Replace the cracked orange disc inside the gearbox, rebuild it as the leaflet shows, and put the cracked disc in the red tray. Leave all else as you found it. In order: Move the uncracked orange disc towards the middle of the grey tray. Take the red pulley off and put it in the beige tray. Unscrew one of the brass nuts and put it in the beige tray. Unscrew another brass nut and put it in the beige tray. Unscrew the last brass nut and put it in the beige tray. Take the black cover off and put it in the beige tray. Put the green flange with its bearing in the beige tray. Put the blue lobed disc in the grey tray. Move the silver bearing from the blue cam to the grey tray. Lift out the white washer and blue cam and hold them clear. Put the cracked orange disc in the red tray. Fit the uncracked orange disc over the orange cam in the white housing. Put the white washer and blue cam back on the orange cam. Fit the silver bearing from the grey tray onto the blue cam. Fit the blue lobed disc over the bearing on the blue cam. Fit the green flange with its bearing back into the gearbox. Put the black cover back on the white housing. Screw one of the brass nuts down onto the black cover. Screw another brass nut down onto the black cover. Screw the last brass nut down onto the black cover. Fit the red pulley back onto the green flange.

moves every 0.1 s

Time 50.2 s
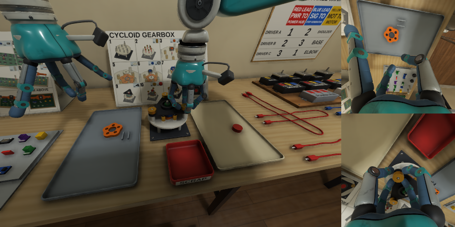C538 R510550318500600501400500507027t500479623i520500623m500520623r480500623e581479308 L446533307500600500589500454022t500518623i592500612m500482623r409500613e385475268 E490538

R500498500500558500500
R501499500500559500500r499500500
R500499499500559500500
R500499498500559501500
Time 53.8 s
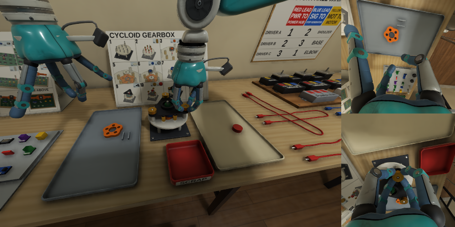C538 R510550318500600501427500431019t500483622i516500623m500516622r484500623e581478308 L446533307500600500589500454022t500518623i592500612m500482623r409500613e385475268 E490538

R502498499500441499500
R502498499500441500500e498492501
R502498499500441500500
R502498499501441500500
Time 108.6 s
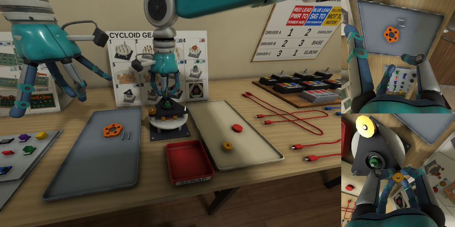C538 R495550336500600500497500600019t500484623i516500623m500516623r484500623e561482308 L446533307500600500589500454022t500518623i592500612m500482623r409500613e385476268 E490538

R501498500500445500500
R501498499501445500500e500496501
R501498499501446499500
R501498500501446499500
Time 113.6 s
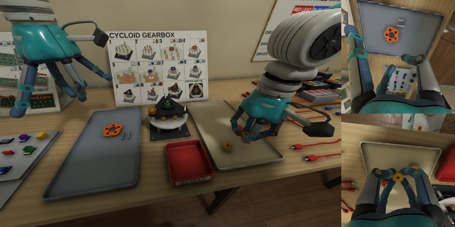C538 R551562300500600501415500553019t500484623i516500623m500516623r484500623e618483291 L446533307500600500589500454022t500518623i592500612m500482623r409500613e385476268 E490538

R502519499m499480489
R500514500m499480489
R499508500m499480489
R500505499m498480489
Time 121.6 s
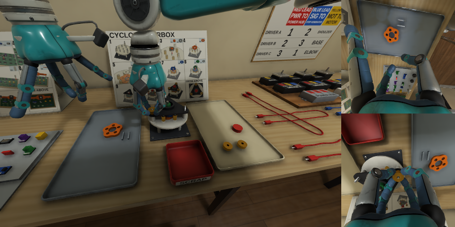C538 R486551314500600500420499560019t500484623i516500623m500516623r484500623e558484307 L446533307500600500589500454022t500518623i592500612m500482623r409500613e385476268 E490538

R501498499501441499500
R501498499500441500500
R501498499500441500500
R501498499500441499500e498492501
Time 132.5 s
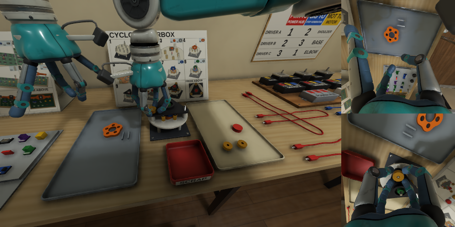C538 R486550314500600500523500597029t500479623i521500623m500521623r479500623e559487307 L446533307500600500589500454022t500518623i592500612m500482623r409500613e385476268 E490538

R500498499500558500500
R500499499500559501500
R500499500500555501500
R500499499500534500500
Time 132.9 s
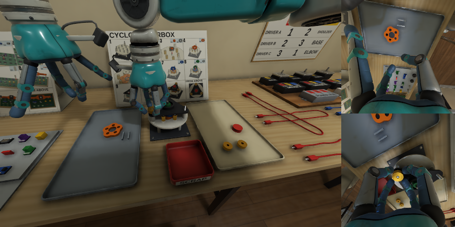C538 R486550314500600500593500537029t500479623i521500623m500521623r479500623e559491306 L446533307500600500589500454022t500518623i592500612m500482623r409500613e385476268 E490538

R500499499500512500500
R501498499501502500500
hold
hold
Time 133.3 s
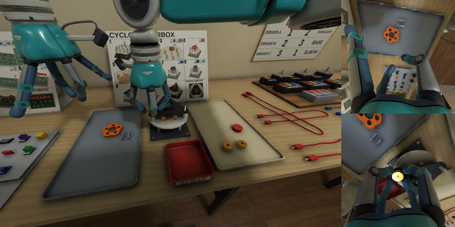C538 R487550314500600501597500526029t500479623i521500623m500521623r479500623e559491306 L446533307500600500589500454022t500518623i592500612m500482623r409500613e385476268 E490538

R500499499500498500500t500505500i497500501m500495500r503500501
R500499499500493500500i496500501m500494500r504500501
R500499499500475499500t500506500i495500500m500494500r505500500e499493501
R500498500500456499500t500500499i494500499m500494499r506500499
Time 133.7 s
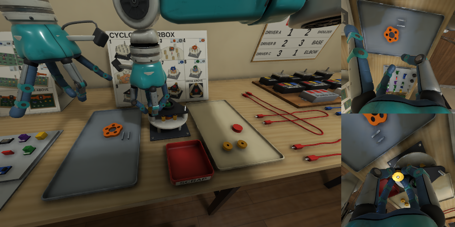C538 R487550314500600501594500535023t500482624i519500624m500518624r481500624e559490306 L446533307500600500589500454022t500518623i592500612m500482623r409500613e385476268 E490538

R500498500500446500500t500500499i498500499m500499499r506500499
R501499499500443500500t500507497i492500496m500491496r508500496
R500499499500441500500t500513494i485500492m500485492r515500492e499491502
R500498499500441499500t500517492i478500488m500479488r520500488
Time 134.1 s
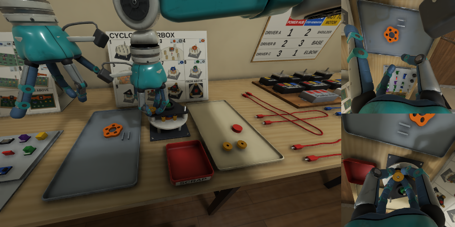C538 R486550314500600500527500596020t500483623i517500623m500516623r484500623e559487307 L446533307500600500589500454022t500518623i592500612m500482623r409500613e385476268 E490538

R501498499500442499500t500515493i479500489
R501498499500441500500r519500490
R501498499500441500500
R501498499500441500500e499491502
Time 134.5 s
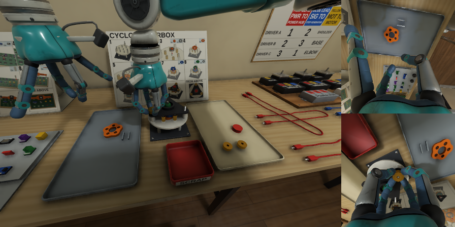C538 R486550314500600500452500588019t500484623i517500623m500516623r484500623e559485307 L446533307500600500589500454022t500518623i592500612m500482623r409500613e385476268 E490538

R501498499500442499500
R501498499501441499500
R501498499501441500500
R501498499500442500500
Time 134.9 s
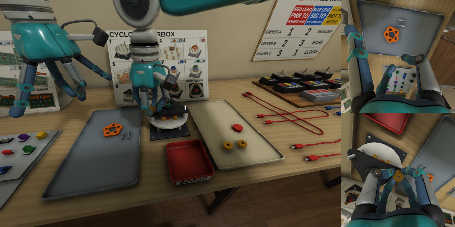C538 R486550314500600501402500518019t500484623i517500623m500516623r484500623e558482308 L446533307500600500589500454022t500518623i592500612m500482623r409500613e385476268 E490538

R501498499500442499500e499495500
R501498499500441499500
R501498499501441499500
R501498499501442500500e499494501
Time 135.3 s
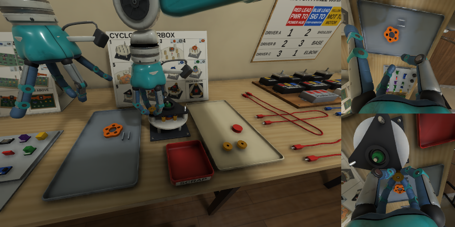C538 R486550314500600500431500428019t500484623i516500623m500516623r484500623e558481308 L446533307500600500589500454022t500518623i592500612m500482623r409500613e385476268 E490538

R501498499500441500500
R501498500500441499500
R501498500500441499500
R501498499501441500500e500495500
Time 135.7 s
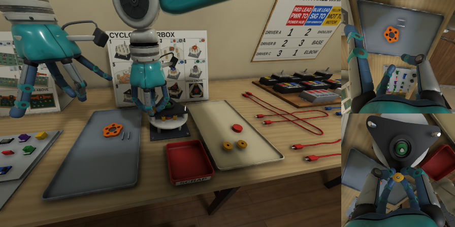C538 R486550314500600500513500401019t500484623i516500623m500516623r484500623e557479308 L446533307500600500589500454022t500518623i592500612m500482623r409500613e385476268 E490538

R501498499501441500500
R501498500500441500500
R501498500500441499500
R501498499500445500500
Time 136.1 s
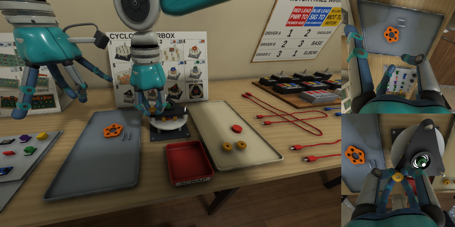C538 R486551314500600500585500447019t500484623i516500623m500516623r484500623e557478308 L446534307500600500589500454022t500518623i592500612m500482623r409500613e385476268 E490538

R501498499500466500500
R501498499500488500500
hold
hold
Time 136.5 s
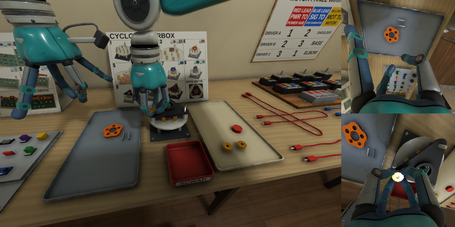C538 R486551314500600500597500476019t500483623i516500623m500516623r484500623e557478308 L446534307500600500589500454022t500518623i592500612m500482623r409500613e385476268 E490538

R501498499500502500500t500511495i485500493m500484492r515500492
R501498499500507500500t500504499i495500498m500494498r505500498e498497501
R501498500500526500500t500499500i501500500m500501500r499500500
R501498500500546500500t500498500i502500500m500502500r498500500
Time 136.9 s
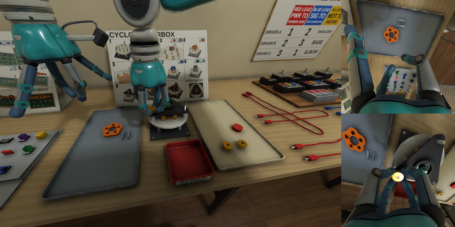C538 R486549314500600500591500459021t500482624i517500624m500517624r483500624e557476308 L446533307500600500589500454022t500518623i592500612m500482623r409500613e385476268 E490538

R501499500501555500500t500497499i503500499m500503499r497500499
R500499499500557500500t500497499i503500499m500503499r497500499
R499499498500559501500i503500500m500503500e500501500
R500499499500559500500r499500500
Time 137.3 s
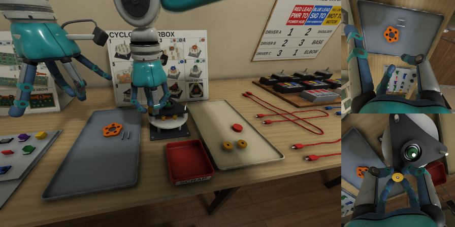C538 R486550314500600501529501404028t500479623i520500623m500520623r479500623e557478308 L446533307500600500589500454022t500518623i592500612m500482623r409500613e385476268 E490538

R500498499500559500500
R500499499500559500500
R500499499500558500500
R500498499500558501500t500501500e499501500
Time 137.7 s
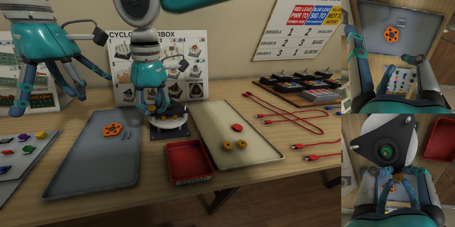C538 R487550314500600500444500417029t500478623i521500623m500521623r478500623e558479308 L446533307500600500589500454022t500518623i592500612m500482623r409500613e385476268 E490538

R500498499500559501500
R500499499500559500500
R500499499500559500500
R500499499500559500500
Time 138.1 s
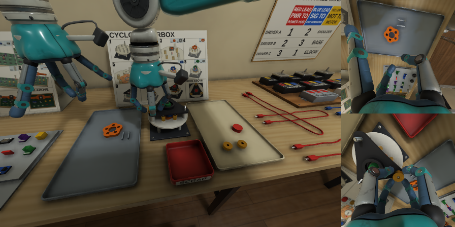C538 R487550314500600501400500492028t500479623i521500623m500521623r478500623e558481308 L446533307500600500589500454022t500518623i592500612m500482623r409500613e385476268 E490538

R500498499500558501500
R500498499500558501500e501501500
R501499499500558500500
R500499499500559500500
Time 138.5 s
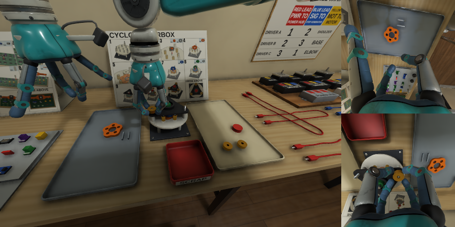C538 R487550314500600501430500572028t500479623i521500623m500521623r478500623e558482307 L446533307500600500589500454022t500518623i592500612m500482623r409500613e385476268 E490538

R500499499500559501500
R500498500500559501500
R500498499500559500500
R500499499500558500500e500505499
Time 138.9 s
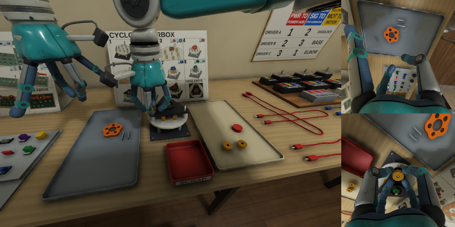C538 R486550314500600500512500599028t500479623i521500623m500521623r478500623e559486307 L446533307500600500589500454022t500518623i592500612m500482623r409500613e385476268 E490538

R500499499500558501500
R501498500500558501500
R501498499500559500500
R500499499500555500500e499506498
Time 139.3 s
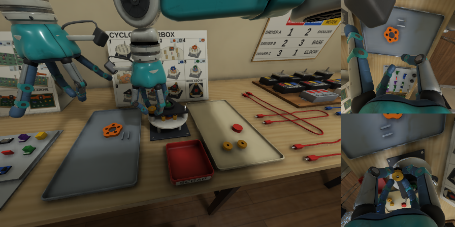C538 R487550314500600500585500553028t500479623i521500623m500521623r478500623e559489306 L446533307500600500589500454022t500518623i592500612m500482623r409500613e385476268 E490538

R499499499500534500500
R500499499500512500500
hold
hold
